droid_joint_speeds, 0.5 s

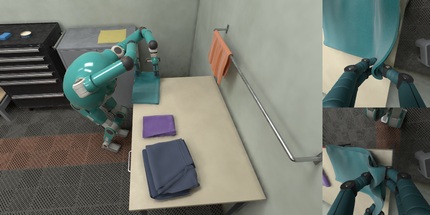R joints 151 -1 -78 82 105 -103 0, 295 182 873, 24 -29 -93, -35 86 -36, 1, tips 0 -10 147, 12 9 147, -12 8 148. L joints 91 99 -42 130 106 -74 -9, 445 228 873, 20 -29 -94, -35 87 -34, 1, tips 0 12 146, 12 -5 148, -12 -6 147. Torso joints 305. Base. Camera 852 -925 1802, -20 64 -74, 95 30 0

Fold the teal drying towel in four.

[-0.18, 0.63, 0.26, 0.68, -0.02, 0.20, 0.17, 1.00, 0.000, 0.000, 0.000, 0.000, 0.000, 0.000, 0.000, 0.000, 0.000, 0.62, -0.79, -0.20, -0.30, -0.13, -0.85, 0.49, 1.00, 0.000, 0.000, 0.000, 0.000, 0.000, 0.000, 0.000, 0.000, 0.000, 0.001, 0.000, 0.000, 0.000]
